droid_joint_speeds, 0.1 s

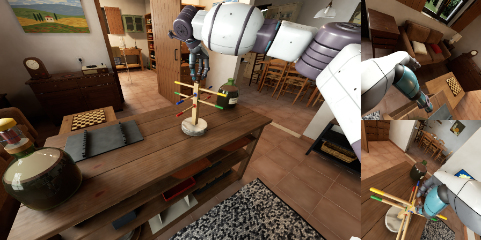R joints 147 49 -101 84 68 -107 100, 835 -433 341, 1 1 -100, 28 -96 -1, 25, tips 21 35 153, 34 79 154, 8 82 154. L joints 56 53 24 127 43 -105 112, 648 533 358, 78 -36 -51, -22 -92 31, 119, tips 21 14 152, 30 -130 154, 6 -130 154. Torso joints 334. Base. Camera 243 -39 524, 75 -37 -54, -44 -90 0

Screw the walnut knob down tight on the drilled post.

[0.14, -0.21, -0.33, -0.31, 0.37, -0.22, 0.64, 0.91, -0.010, -0.120, 0.045, 0.012, 0.059, 0.024, 0.000, 0.065, 0.025, 0.01, 0.01, 0.00, 0.02, 0.01, -0.02, 0.01, 0.00, 0.000, 0.000, 0.000, 0.000, 0.000, 0.000, 0.000, 0.000, 0.000, -0.003, 0.000, 0.000, 0.00]
